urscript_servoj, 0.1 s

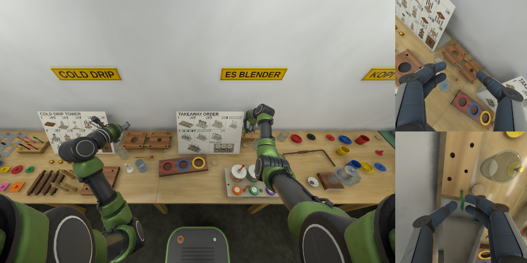R joints 13 39 54 22 -59 144, 742 -338 123, 0 0 -100, -96 -29 0, 14, tips 0 -16 145, 12 15 147, -12 15 147. L joints 29 3 139 43 -87 109, 525 364 364, 63 25 -74, 59 -77 25, 55, tips 0 37 145, 12 -35 147, -12 -35 147. Torso joints 676. Base. Head 0 52. Camera 110 0 896, 62 0 -79, 0 -100 0
servoj([0.2297, 0.6732, 0.9466, 0.3896, -1.0220, 2.5158]) # right
rq_move(227) # right
set_thumb([0.000, -0.016, 0.145]) # right
set_index([0.012, 0.015, 0.147]) # right
set_middle([-0.012, 0.015, 0.147]) # right
servoj([0.5029, 0.0456, 2.4325, 0.7532, -1.5106, 1.9065]) # left
rq_move(144) # left
set_thumb([0.000, 0.037, 0.145]) # left
set_index([0.012, -0.035, 0.147]) # left
set_middle([-0.012, -0.035, 0.147]) # left
set_torso([0.676])
set_base([0.000, 0.000, 0.0000])
set_head([-0.0011, 0.9005])

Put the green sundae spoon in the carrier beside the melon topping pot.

servoj([0.2292, 0.6744, 0.9423, 0.3901, -1.0180, 2.5139]) # right
rq_move(245) # right
set_thumb([0.000, -0.011, 0.145]) # right
set_index([0.012, 0.010, 0.147]) # right
set_middle([-0.012, 0.010, 0.147]) # right
rq_move(143) # left
set_index([0.012, -0.036, 0.147]) # left
set_middle([-0.012, -0.036, 0.147]) # left
set_base([0.000, 0.000, 0.0002])
